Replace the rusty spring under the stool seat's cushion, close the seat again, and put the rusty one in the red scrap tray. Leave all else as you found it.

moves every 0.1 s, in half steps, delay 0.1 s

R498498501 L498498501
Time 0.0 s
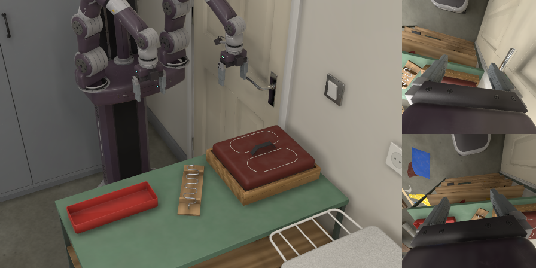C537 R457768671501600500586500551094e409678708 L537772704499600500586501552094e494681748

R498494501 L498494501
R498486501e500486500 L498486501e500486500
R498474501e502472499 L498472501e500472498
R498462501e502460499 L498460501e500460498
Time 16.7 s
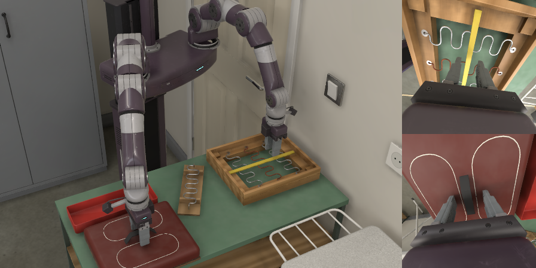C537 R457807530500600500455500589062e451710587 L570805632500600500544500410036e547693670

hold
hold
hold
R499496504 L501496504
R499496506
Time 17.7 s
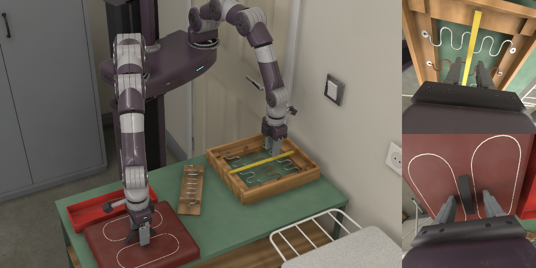C537 R457807530500600500455500589062e451710588 L570805633500600500544500410036e547693671

R503454505 L499520504
R521448524 L499528504
R541454543 L500532502
R561472562 L500532502
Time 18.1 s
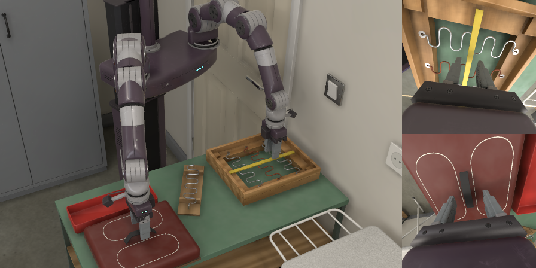C537 R458800532500600500455500589062e452703589 L570809633500600500544500410036e547696670

R576490576 L500526502498498500500
R581500582 L500516502
R579502579 L500506502500500500464
R581502582 L500500502
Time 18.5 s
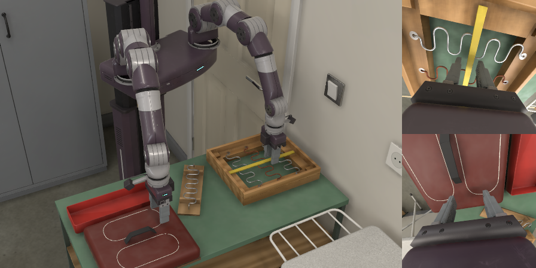C537 R474797545500600499455501589062e461691595 L570815633500600500545500411036e548701669

R579502581 L499496504
R581502582 L499478504
R581502580 L499454504
R581502582 L499430506
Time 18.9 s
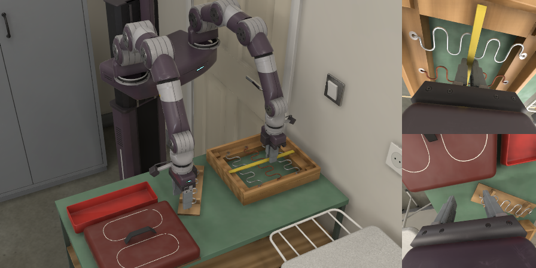C537 R491798561500600499455501589062e473686602 L570814633500600500545500411013e547700669

R579502581500502500500 L494422515
R581502582 L481436545
R579502579 L467462574
R581504580502502499500 L459478593
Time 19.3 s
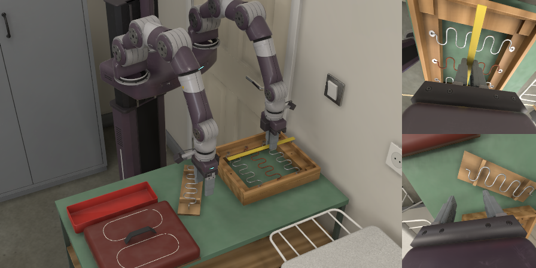C537 R509799578499600499456501590062e485685611 L569800636501600500545500411013e545686673

R581504580 L458486597
R581502580500502498500 L458488597
R581502580 L458490597
R581504580500502500500 L456490596
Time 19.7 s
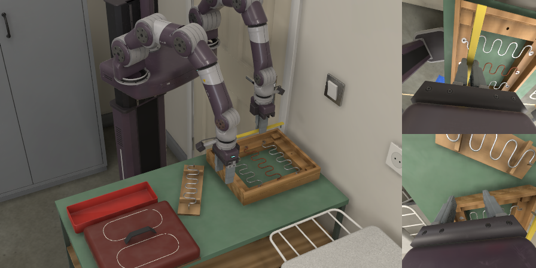C537 R526800594500600500457500590062e496686621 L560796656501600500545499411013e543675681

R582504578 L459490591
R582504578500502498500 L468492572
R582504578 L478494548
R580502577500502498500 L488496524
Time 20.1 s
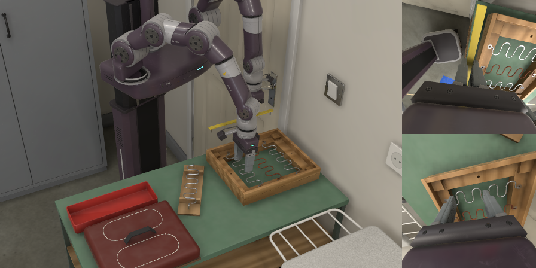C537 R544801610499600499458500591062e506690632 L553795674501600500545499411013e541669689

R576506574 L494498509
R558516556502502499500
R537524536
R515520516
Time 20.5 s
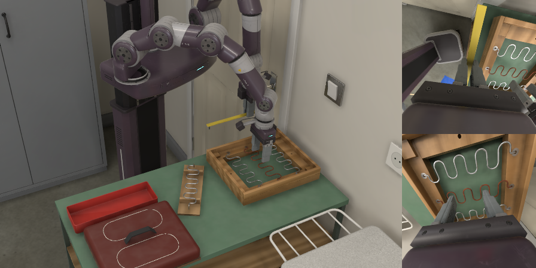C537 R560803625499600500460500592062e513697641 L552794677500600500545500411013e541668690

R503510505
hold
hold
hold
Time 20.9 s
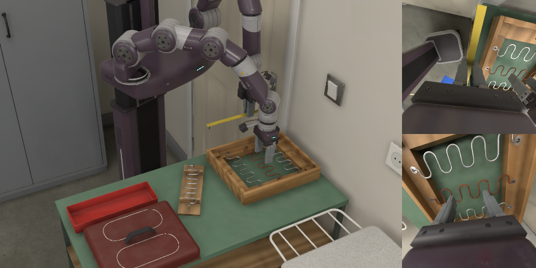C537 R562806627500600500460500592062e515700643 L552794677500600500545500411013e541668690

hold
hold
R498500500 L496498499
R497500497 L497500497
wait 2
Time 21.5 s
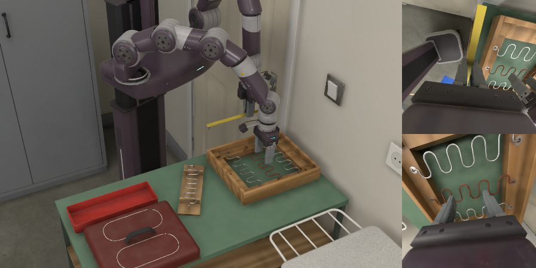C537 R562806626500600500460500592062e515700642 L551794677500600500545500411013e541668690

hold
R496506501
R495516503
R495526503
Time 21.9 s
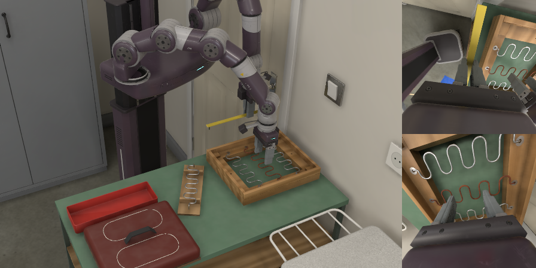C537 R562807626500600500460500592062e515701642 L551795677500600500545500411013e541668689

R496530501
R496532501
R498528501
R498520501
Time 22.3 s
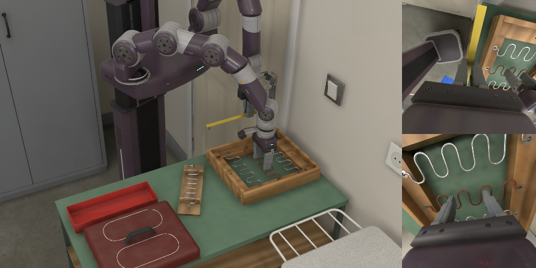C537 R561814627500600500460499592062e516706642 L552795677500600500545500411013e541668689

hold
R498502500
hold
hold
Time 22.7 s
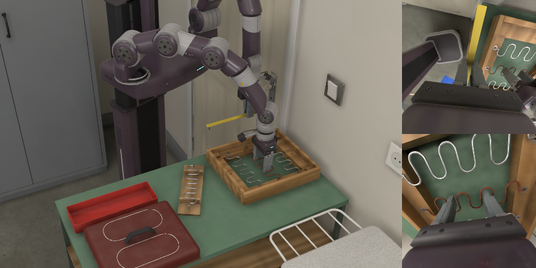C537 R562816627500600500460500592062e516709642 L551795677500600500545500411013e541668689

R498496501498500500460
R498498501498500500460
R498498500500500500490
R498498500500500500490
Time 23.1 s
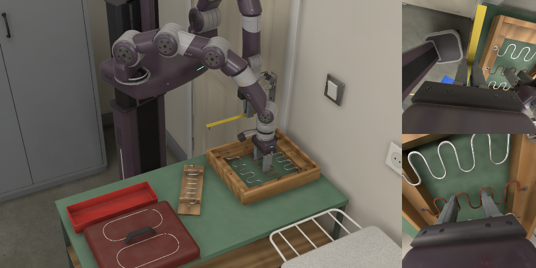C537 R562816627500600500460500592054e516708642 L552795677500600500545500411013e541669689

R498494500500500500490
R498476501
R496452499
R493428494500500498500
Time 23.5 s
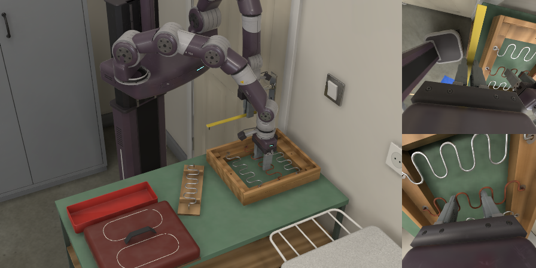C537 R562813627500600500460500592053e516707642 L552795677500600500545500411013e541669689

R485418484500504498500
R463444456501512496500 L496496501498500500500
R444474427501518494500
R435494412501522494500
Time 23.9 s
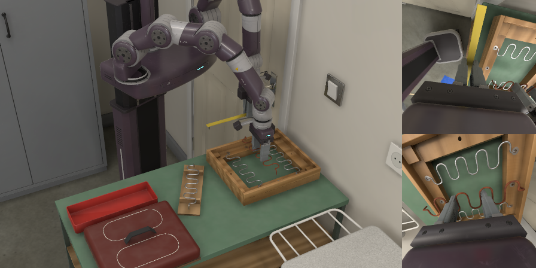C537 R557800620503600500465501594053e511693640 L551794677500600500545500411013e541668690

R434498408502524492500
R434500410502524492500e462484435 Le500500502
R433500412500522492500
R433500412500522492500
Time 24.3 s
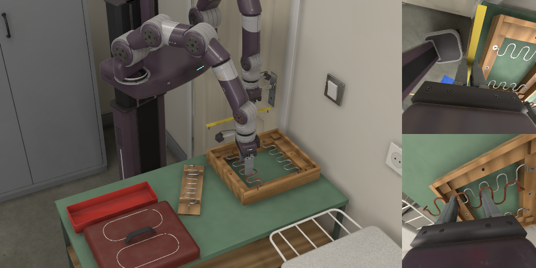C537 R543800601509600501482501598053e503689627 L551794677500600500545499411013e541668690

R433500412500524492500
R435498412500522492500
R436500410500522492500
R438510415500522492500
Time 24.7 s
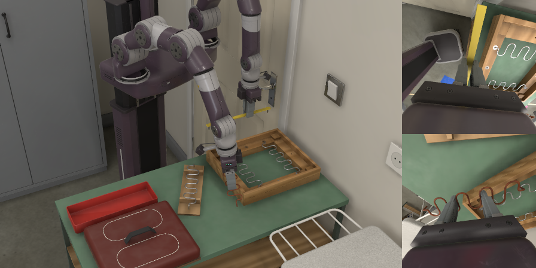C537 R528800582516599500498501600053e492688615 L551794677500600500545499411013e541668690

R444520425502520492500
R464532454501512496500
R486538482
R498526500
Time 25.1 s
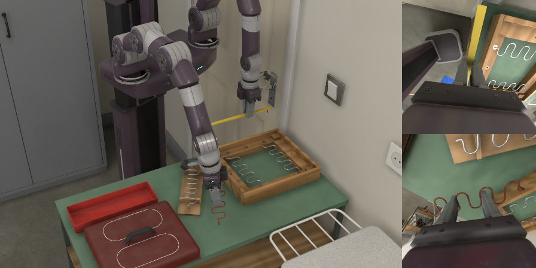C537 R518806568520598499509499600053e484694605 L551794677500600500545500411013e541668690

hold
hold
hold
hold
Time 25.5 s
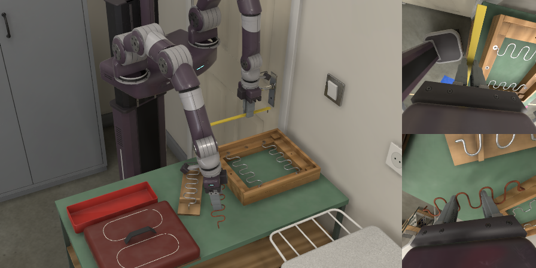C537 R519808568520598498509500600053e484696604 L551794677500600500545500411013e541668690

hold
R501498502
hold
hold
hold
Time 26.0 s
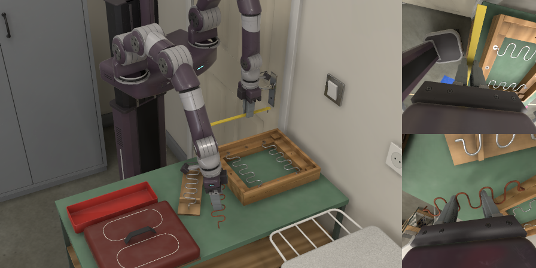C537 R519808568520598498509500600053e484697604 L551794677500600500545500411013e541668690

R499508504
R499520504
R500530502
R500532500
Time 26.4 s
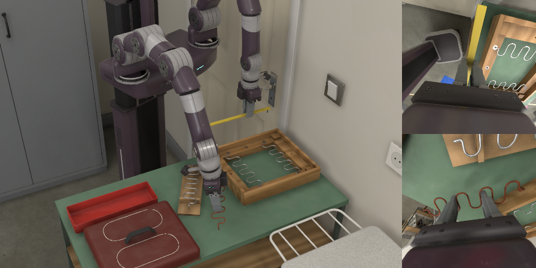C537 R519811569519598499509500600053e484698604 L551794677500600500545500411013e541668690

R500532502498502500500
R499526504
R499514504
R500506502500500500510
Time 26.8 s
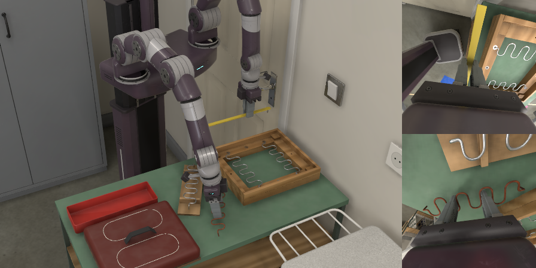C537 R519818569519598498510500599053e485704603 L551794677500600500545500411013e541668690

hold
hold
hold
R498496501
R493476502
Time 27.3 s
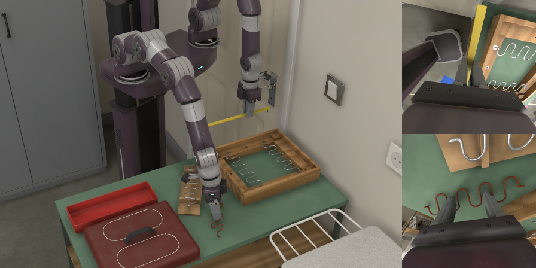C537 R519819569519598498510500599063e485706603 L551794677500600500545500411013e541668690

R488454507
R475442525499500504500 L500498502
R464442547500500508500
R450458570503500513500
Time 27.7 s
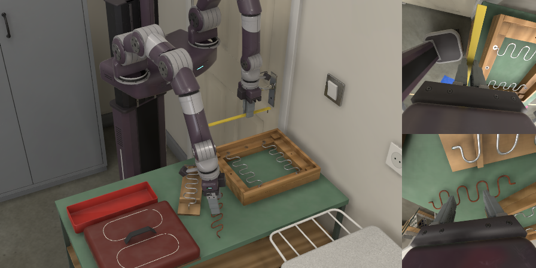C537 R516811571519598497510501599063e484697605 L551794677500600500545500411013e541668690

R438474584504502517500
R431482590503502519500
R433486589502502519500
R445494573502500515500
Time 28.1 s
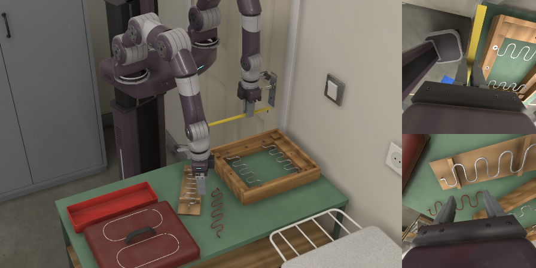C537 R505805587508600499511500599063e483684611 L551794677500600500545500411013e541668690

R463504551502500511500
R481508528
R491506510
R498502501
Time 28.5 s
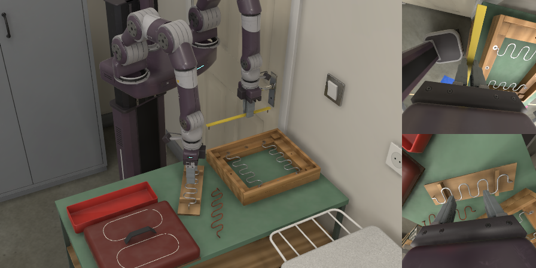C537 R497805598501600499512501599063e484681615 L551794677500600500545500411013e541668690

hold
hold
R498508501
R498520501
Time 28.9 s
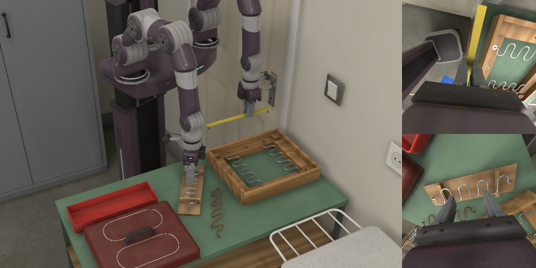C537 R497805598500600500512500599063e484681615 L551794677500600500545500411013e541668690

R498530501
R497536503
R497534503500500500500
R497530503
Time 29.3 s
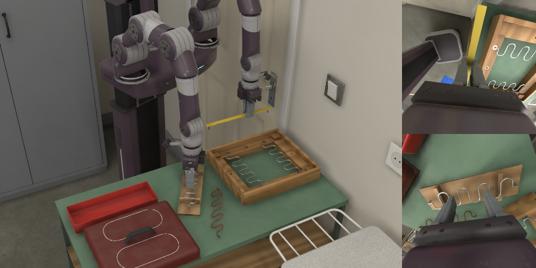C537 R496812598500600500512500599063e485687613 L551794677500600500545500411013e541668690

R498518501
R498508501
hold
hold
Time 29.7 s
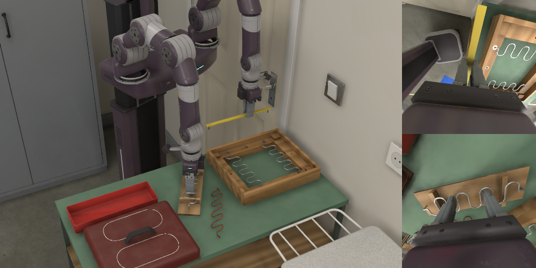C537 R496816598500600500512500599063e486691611 L551794677500600500545500411013e541668690

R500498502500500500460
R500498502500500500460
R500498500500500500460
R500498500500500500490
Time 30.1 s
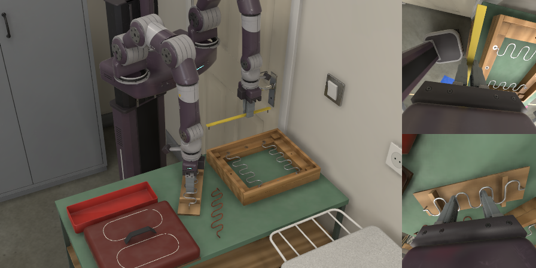C537 R496816598500600500512500599054e486691611 L551794677500600500545500411013e541668690

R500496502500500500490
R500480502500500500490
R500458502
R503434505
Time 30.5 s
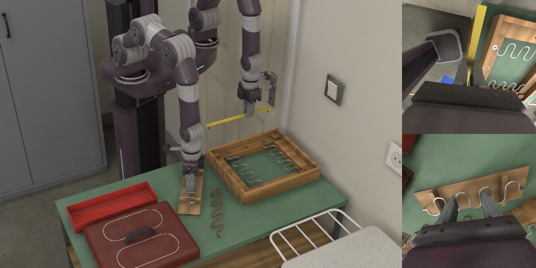C537 R496815598500600500512500599053e486690612 L551794677500600500545500411013e541668690

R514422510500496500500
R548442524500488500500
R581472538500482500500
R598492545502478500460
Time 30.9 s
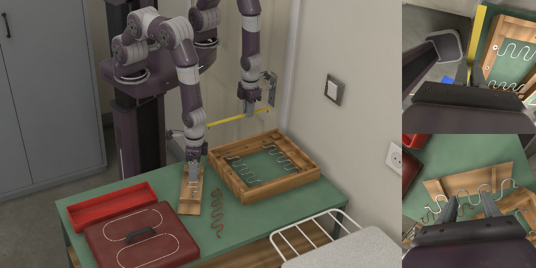C537 R501802600500600499508501600046e486679618 L551794677500600500545500411013e541668690

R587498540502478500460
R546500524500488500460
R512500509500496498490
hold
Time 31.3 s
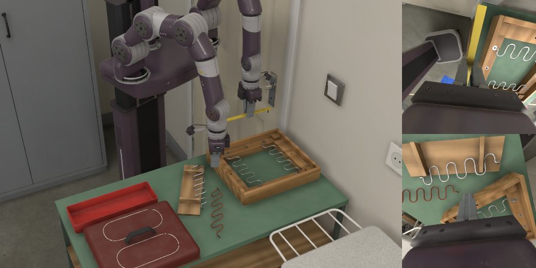C537 R517801607499600500495500600000e495680625 L552794677500600500545500411013e541668690

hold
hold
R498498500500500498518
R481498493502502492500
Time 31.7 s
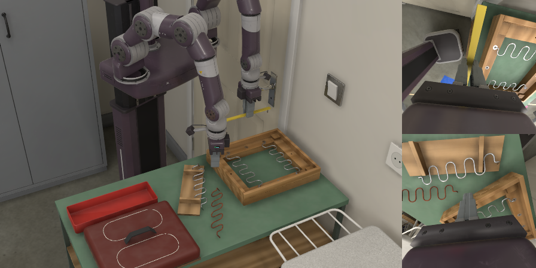C537 R517801607500600500495500600000e495680625 L551794677500600500545500411013e541668690

R461498484505504487540
R437500472507506479537
R426502465507506473523
R439518471506504477500
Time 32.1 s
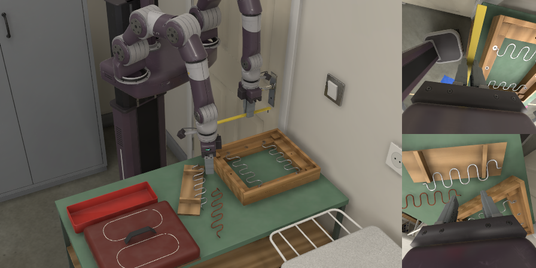C537 R510801604509600503497497600055e487679620 L551794677500600500545500411013e541668690

R465534485503502486500
R486530499
R498514501
hold
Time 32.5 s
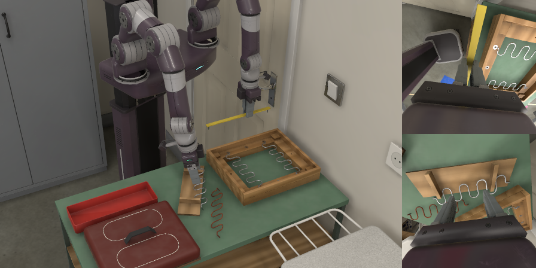C537 R501806600521598506499495600063e475686618 L551794677500600500545500411013e541668690

hold
hold
hold
R501510502
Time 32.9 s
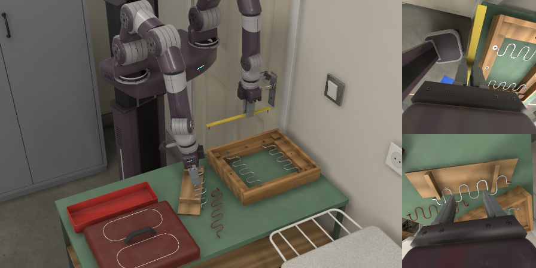C537 R501807600521598505499495600063e475686618 L551794677500600500545500411013e541668690

R505522505499500498500
R507530506497502497500
R505532505
R505532505
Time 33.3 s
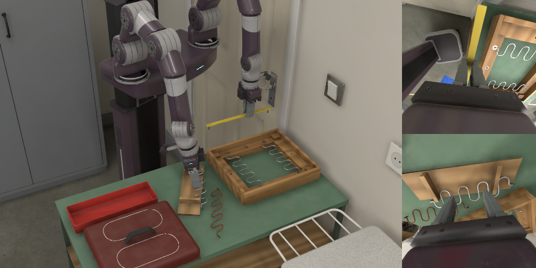C537 R502811600521598504499496600063e475690618 L551794677500600500545500411013e541668690

R505530503
R503520503
R502510500
hold
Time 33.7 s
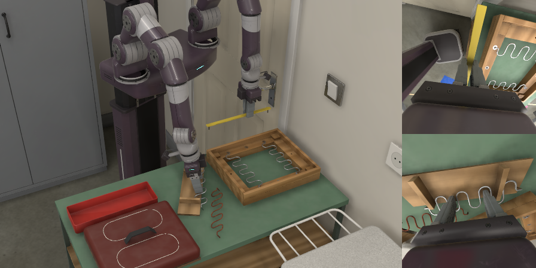C537 R503818600522598504500496600063e477696618 L551794677500600500545500411013e541668690

R500498502
hold
R500498502498500500460
R500498502498500500460
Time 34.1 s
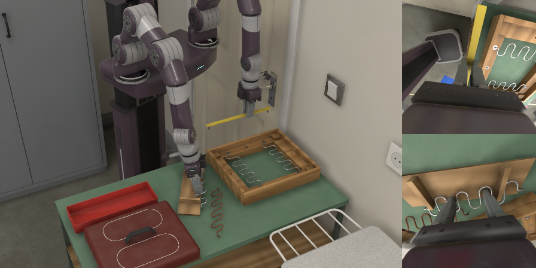C537 R503818600522598504500496600063e477697618 L551794677500600500545500411013e541668690

R500498502500500500460
R500498502500500500490
R498496501500500500490
R498478501500500500490
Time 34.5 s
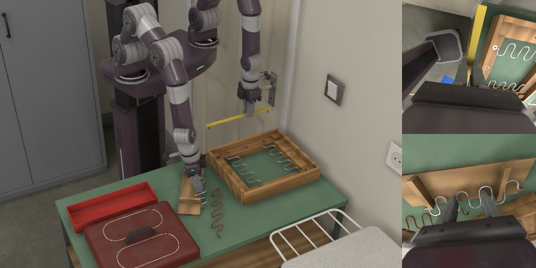C537 R503818600522598503500497600053e477697619 L551794677500600500545500411013e541668690

R500454502
R501432502
R509420506500498502500
R536440521499490506500
